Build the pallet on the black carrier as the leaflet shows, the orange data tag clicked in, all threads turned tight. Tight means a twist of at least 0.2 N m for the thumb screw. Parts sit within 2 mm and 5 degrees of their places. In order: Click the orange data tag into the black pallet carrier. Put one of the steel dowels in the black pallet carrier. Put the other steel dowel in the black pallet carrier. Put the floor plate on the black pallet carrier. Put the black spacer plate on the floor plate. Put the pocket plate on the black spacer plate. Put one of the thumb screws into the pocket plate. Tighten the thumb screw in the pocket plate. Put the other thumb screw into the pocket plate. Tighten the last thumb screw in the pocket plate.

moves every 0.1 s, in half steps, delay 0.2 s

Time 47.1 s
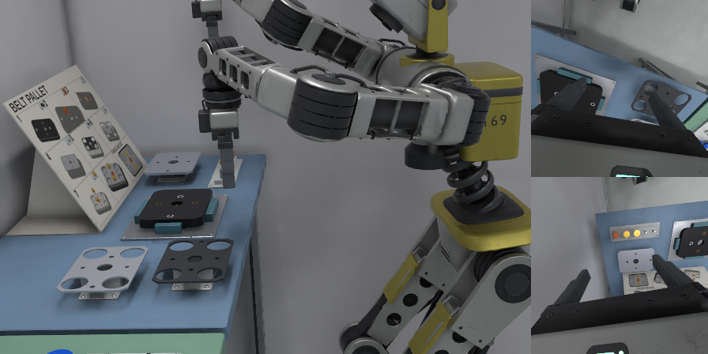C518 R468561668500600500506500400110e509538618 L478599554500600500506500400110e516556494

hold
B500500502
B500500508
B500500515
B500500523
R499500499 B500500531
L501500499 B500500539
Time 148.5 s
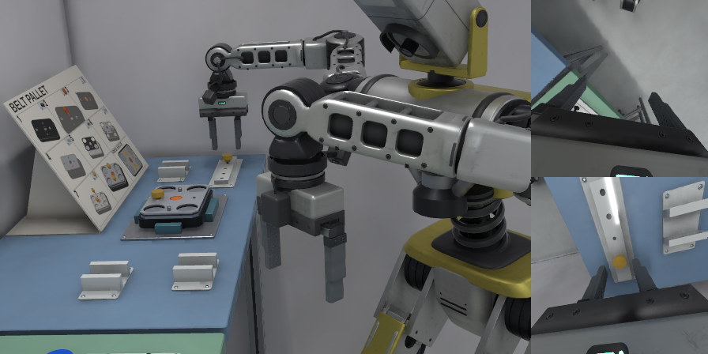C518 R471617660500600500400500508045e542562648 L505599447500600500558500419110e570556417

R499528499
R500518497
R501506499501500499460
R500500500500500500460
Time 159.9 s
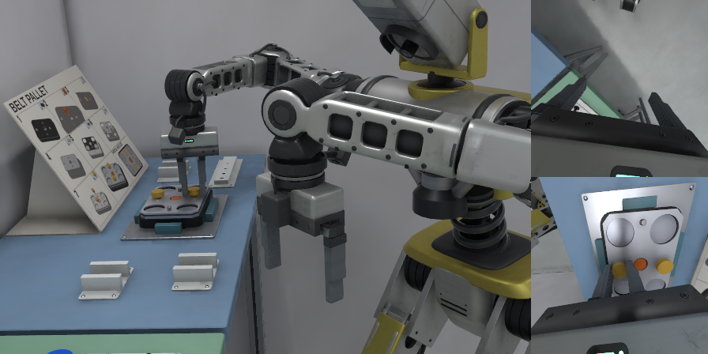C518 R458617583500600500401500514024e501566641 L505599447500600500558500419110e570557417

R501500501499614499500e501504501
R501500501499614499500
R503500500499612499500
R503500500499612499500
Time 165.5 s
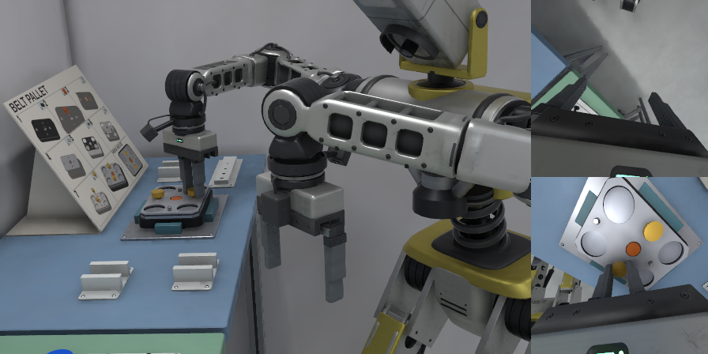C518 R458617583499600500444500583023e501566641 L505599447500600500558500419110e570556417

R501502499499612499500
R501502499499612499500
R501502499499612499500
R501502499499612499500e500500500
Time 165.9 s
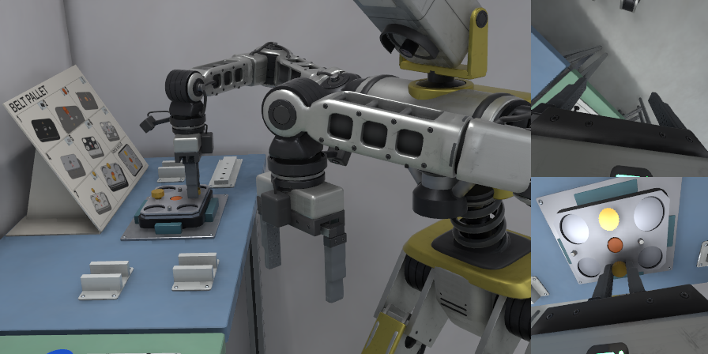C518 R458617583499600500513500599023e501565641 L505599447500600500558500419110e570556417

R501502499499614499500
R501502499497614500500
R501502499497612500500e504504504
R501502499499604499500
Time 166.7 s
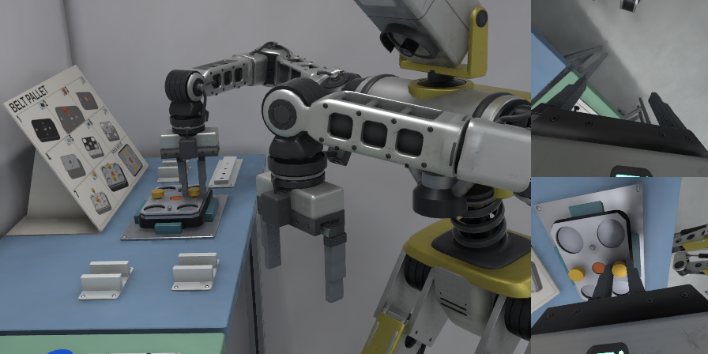C518 R458617583500600500600500498023e501565641 L505599447500600500558500419110e570556417

R500500500500500500500
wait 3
R501500499500452500510
R501502499500406500500
R500500500500388500500
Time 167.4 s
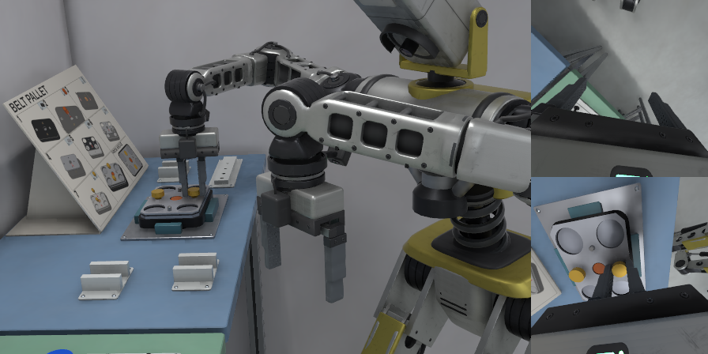C518 R458617583500600500599500511033e501565641 L505599447500600500558500419110e570556417

R500500500500388500500
R500500500500388500500
R500500500500388500500e499504499
R500500500499388501500
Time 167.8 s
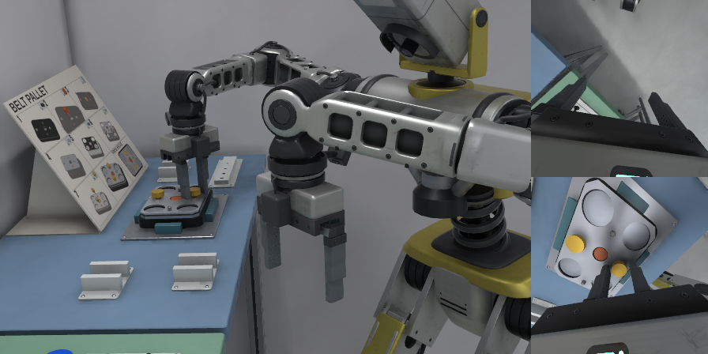C518 R458618583500600500558500581033e501564641 L505599447500600500558500419110e570556417

R500500500499388501500
R500500500501388501500
R500500500501386501500e497508500
R500500500500386500500
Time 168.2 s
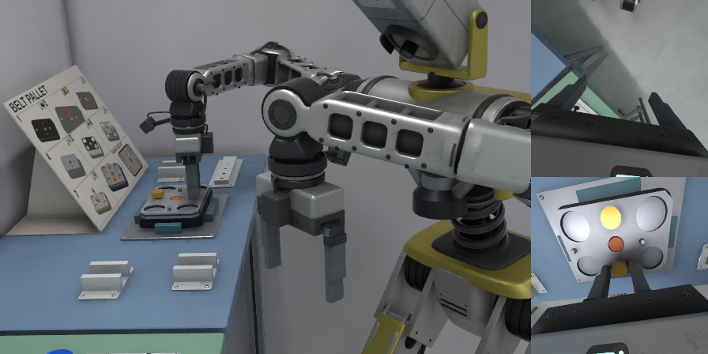C518 R458618583500600500479500598033e501565641 L505599447500600500558500419110e570557417

R500500500500388500500
R500502500500388500500
R500500500500388500500
R500500500500388500500
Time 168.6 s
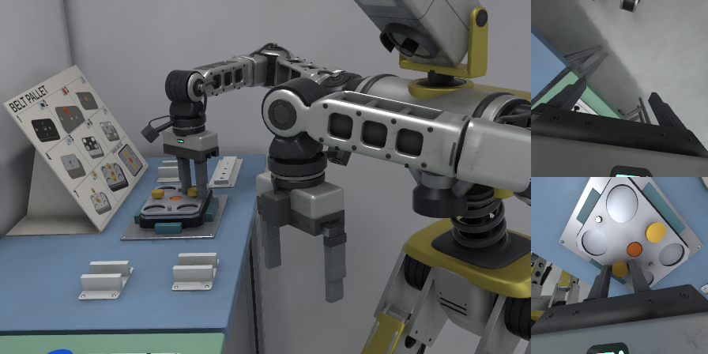C518 R458618583500600500413500549033e501565641 L505599447500600500558500419110e570556417

R500500500500388500500e499504499
R500500500500388500500
R500498500500388500500
R500500500500388500500
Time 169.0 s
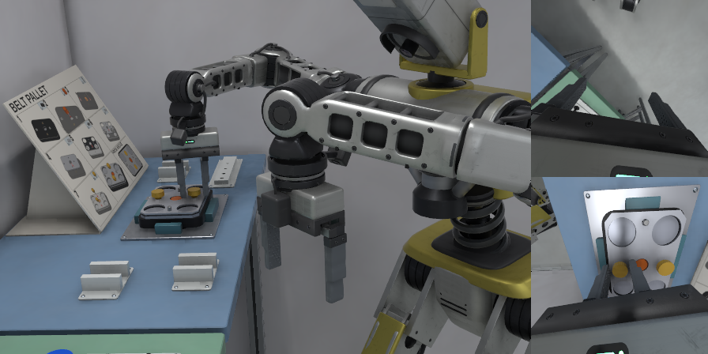C518 R458618583500600500405500469033e501566641 L505599447500600500558500419110e570557417

R500500500500388500500
R499500501500388500500e500508503
R500500500500388500500
R499500499499386501500
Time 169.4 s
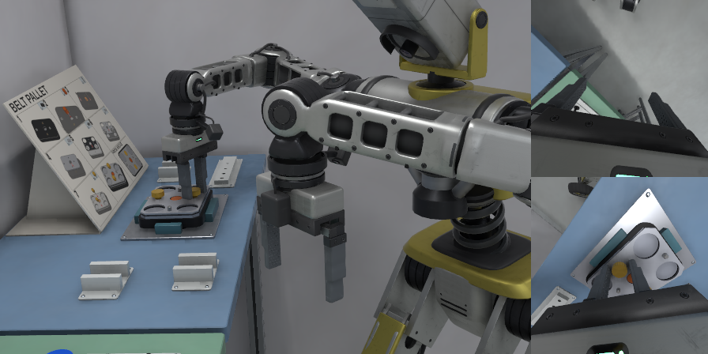C518 R458618583500600500460500409033e501566641 L505599447500600500558500419110e570556417

R500502500500402500484
R500500500500480500500
R500500500500564500500
R500500500500606500500
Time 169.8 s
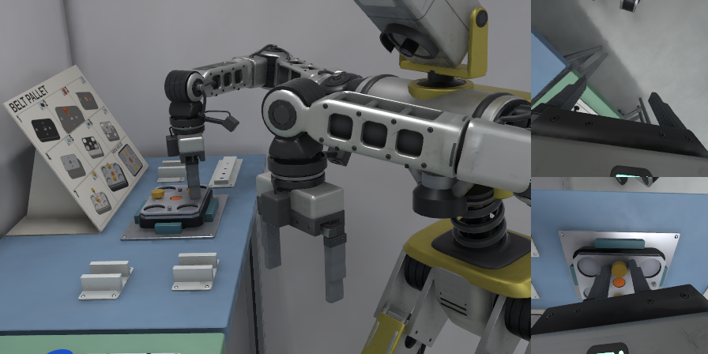C518 R458618583500600500514500401024e501566641 L505599447500600500558500419110e570556417

R500500500500612500500e499502499
R500500500500612500492
R500500500500612500500
R500500500500614500500
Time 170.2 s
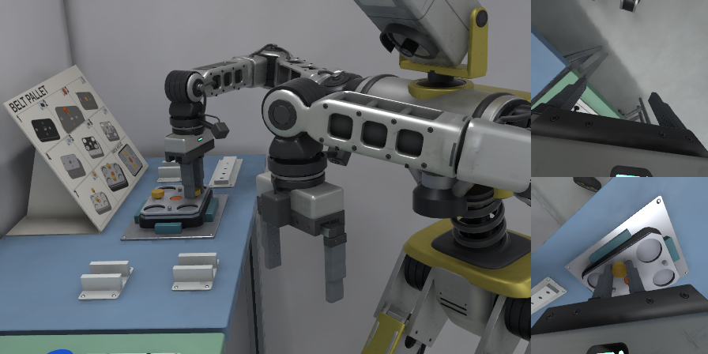C518 R458618583500600500439500421023e501566641 L505599447500600500558500419110e570556417

R500500500500614500500
R500500500500612500500e499502499
R500500500500612500500
R500500500499612499500
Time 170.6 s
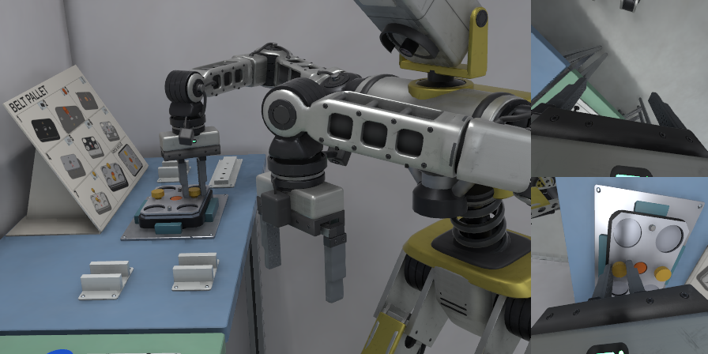C518 R458618583500600500400500493023e501566641 L505599447500600500558500419110e570556417

R501500501499612499500
R501500501500612500500e500502500
R503500500500614500500
R503500500500614500500
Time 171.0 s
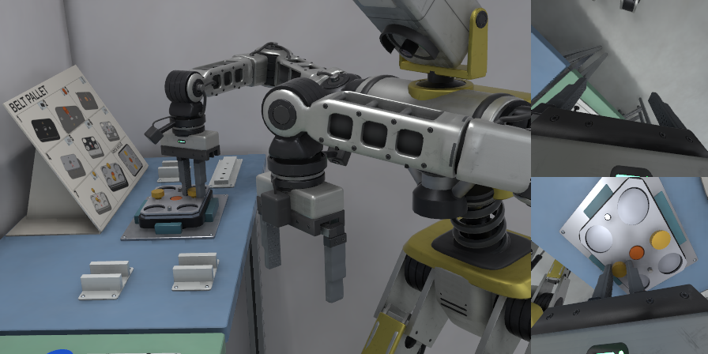C518 R458618583500600499428500569023e501565641 L505599447500600500558500419110e570556417

R503500500500612497500
R503500500500612497500
R503500500499612499500e500504500
R503500500499612499500
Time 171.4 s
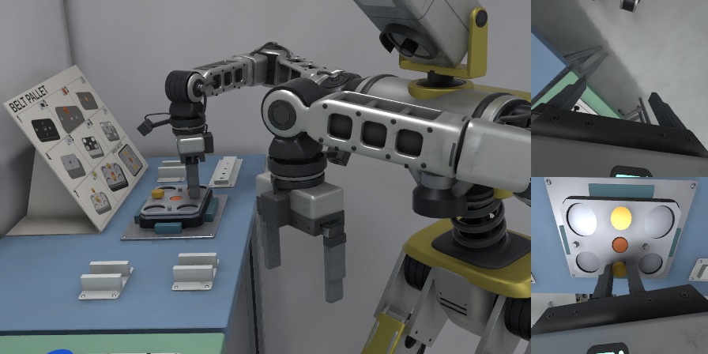C518 R458618583500600500493500600023e501565641 L505599447500600500558500419110e570556417

R501500499499612499500
R501500499499612499500
R501500499499612499500
R501500499499612499500
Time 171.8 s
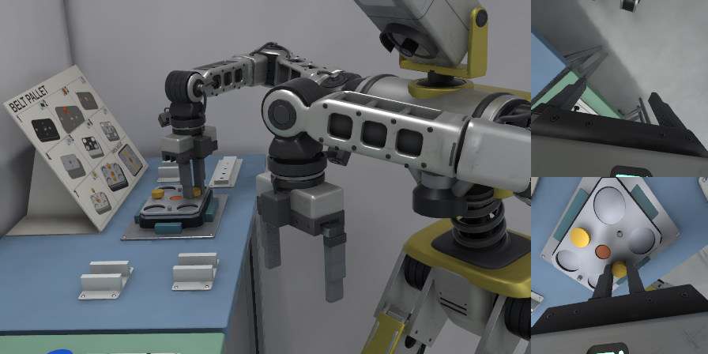C518 R458618583500600500576500565023e501565641 L505599447500600500558500419110e570556417

R501500499500606500500
R501500499500566500500
R501500499500524500500
hold
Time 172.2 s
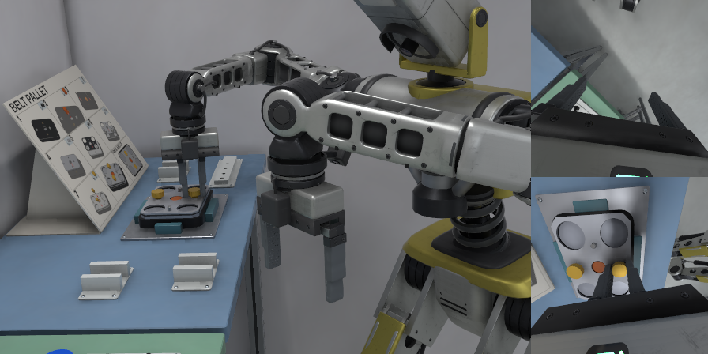C518 R458618583500600500600500500023e501564641 L505599447500600500558500419110e570556417

hold
R501500499500452500510e499506499
R501500499500406500500
R500500500500388500500
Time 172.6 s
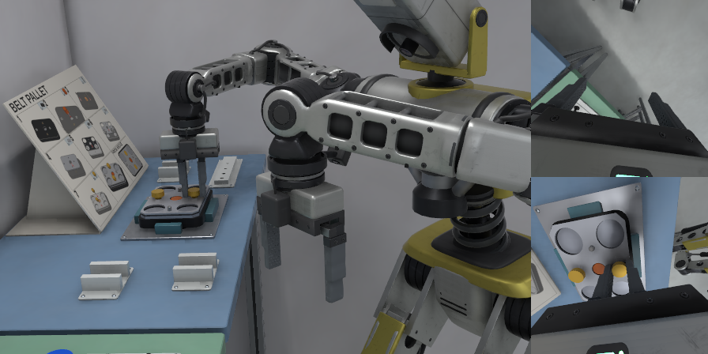C518 R458618583500600500599500511033e501564641 L505599447500600500558500419110e570556417

R499498501500388500500
R500500500500388500500e500508503
R500500500500388500500
R500500500500386500500
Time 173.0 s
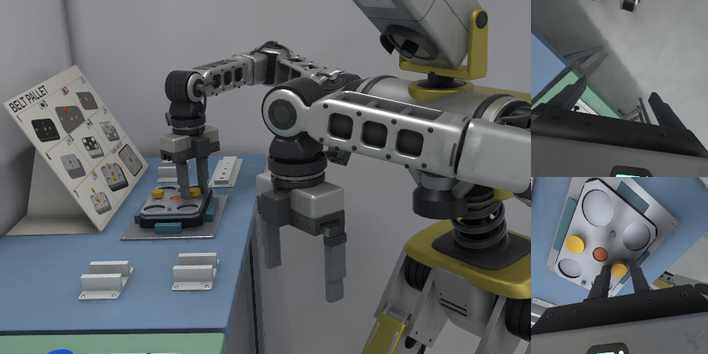C518 R458618583500600500559500581033e501565641 L505599447500600500558500419110e570556417

R500500500500386500500
R500500500499388501500
R500500500499388501500
R500500500501388501500
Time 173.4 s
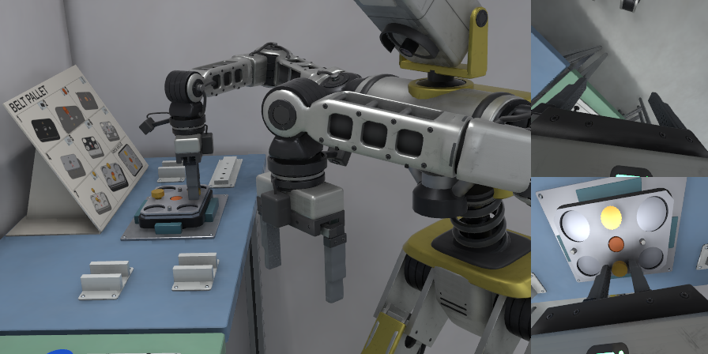C518 R458618583500600499479501598033e501565641 L505599447500600500558500419110e570556417

R500500500501388501500e499510501
R500500500500388500500
R500500500500388500500
R500500500500388500500
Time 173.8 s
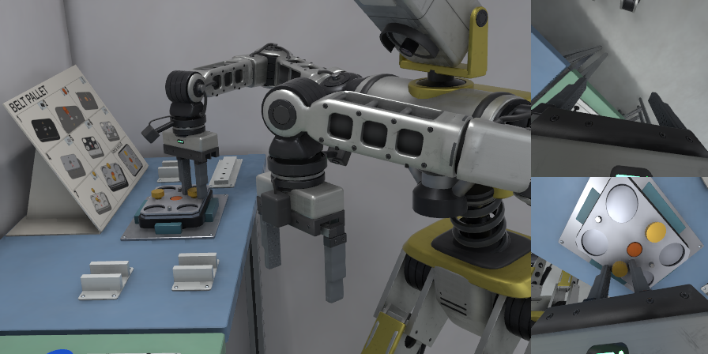C518 R458618583500600499413500550033e501566642 L505599447500600500558500419110e570556417

R500500500500388500500
R500500500500388500500
R500500500500386500500
R500500500500386500500
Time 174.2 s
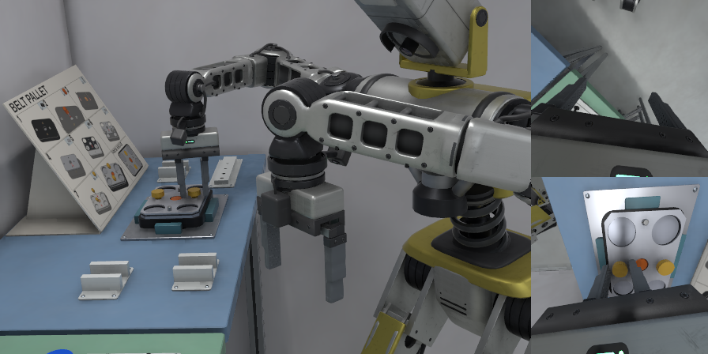C518 R458618583500600499405500469033e501566641 L505599447500600500558500419110e570556417

R500500500500388500500e499510501
R500500500500388500500
R500500500501388501500
R500500500501388501500
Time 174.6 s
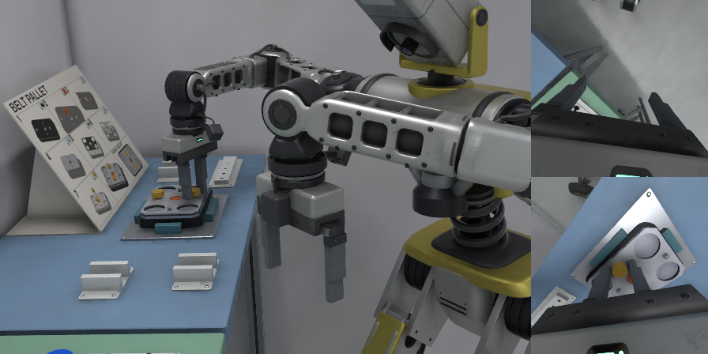C518 R458618583500600499451500413033e501566641 L505599447500600500558500419110e570556417

R500500500500404500484
R500500500500480500500
R500500500500564500500
R500500500500604500500
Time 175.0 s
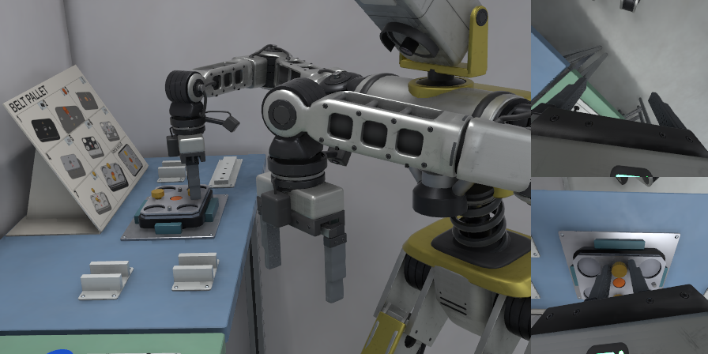C518 R458618583500600500519500402024e501566641 L505599447500600500558500419110e570556417

R500500500500612500500e500502500
R500500500500614500500
R500500500499614499490
R500500500500612500500
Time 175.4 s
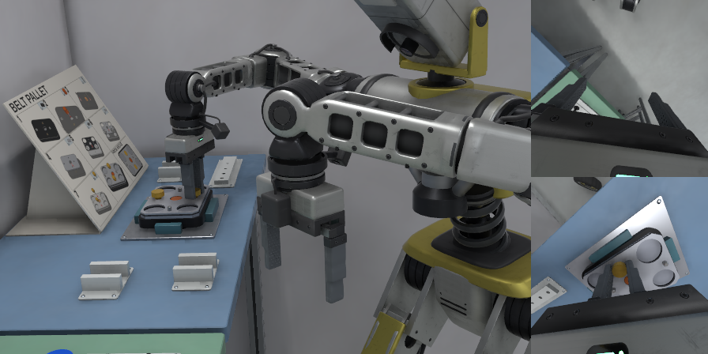C518 R458618583500600500448500415024e501566641 L505599447500600500558500419110e570556417

R500500500500612500500
R500500500500612500500e501502501
R501500501500612500500
R501500501500612500500
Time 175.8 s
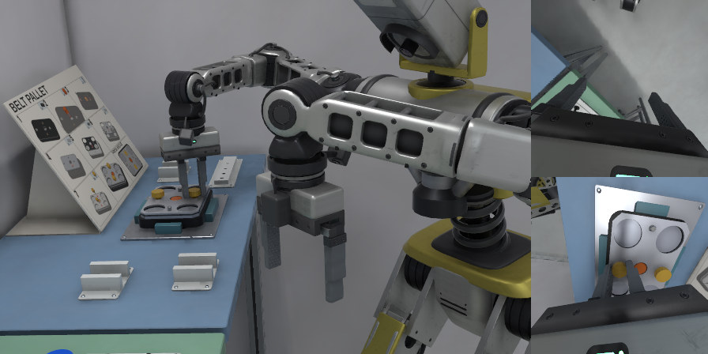C518 R458618583500600500400500493024e501566641 L505599447500600500558500419110e570557417

R501500501500614500500
R501500501500614500500e500500500
R501500501500612500500
R501500501500612500500
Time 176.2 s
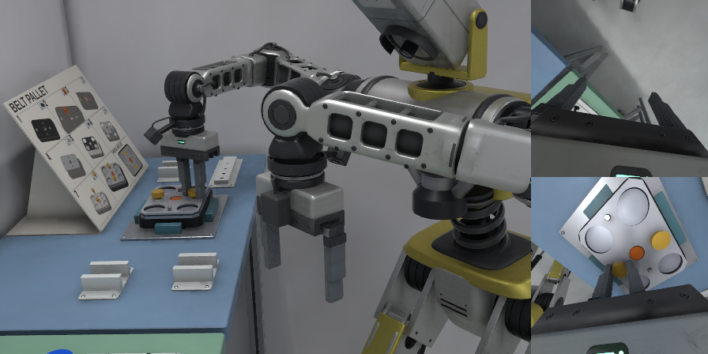C518 R458618583500600500428500569024e501565641 L505599447500600500558500419110e570556417

R503500500500612500500
R503500500500612500500e501500501
R503500500500612500500
R503500500500612500500
